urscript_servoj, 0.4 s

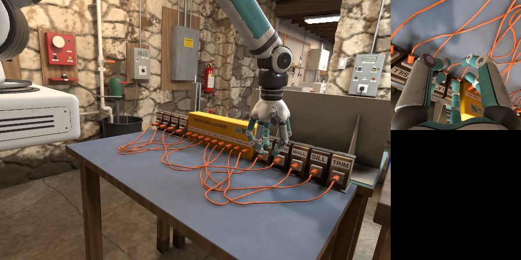R joints 23 44 88 5 41 -96, 648 -238 866, 14 0 -99, 36 93 5, 44, tips 0 -30 146, 29 -9 147, 18 24 147, -18 25 146, -29 -10 147. Torso joints 664. Base. Camera 4 -519 1074, 72 65 -24, 68 -74 6
servoj([0.4092, 0.7683, 1.5345, 0.0902, 0.7115, -1.6749])
rq_move(184)
set_thumb([0.000, -0.030, 0.146])
set_index([0.029, -0.009, 0.147])
set_middle([0.018, 0.024, 0.147])
set_ring([-0.018, 0.025, 0.146])
set_little([-0.029, -0.010, 0.147])
set_torso([0.664])
set_base([0.000, 0.000, 0.0000])

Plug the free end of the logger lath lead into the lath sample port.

servoj([0.4428, 0.5525, 1.6907, 0.0269, 0.8611, -1.6609])
set_ring([-0.018, 0.024, 0.146])
set_little([-0.030, -0.009, 0.146])
set_base([0.000, 0.000, 0.0001])
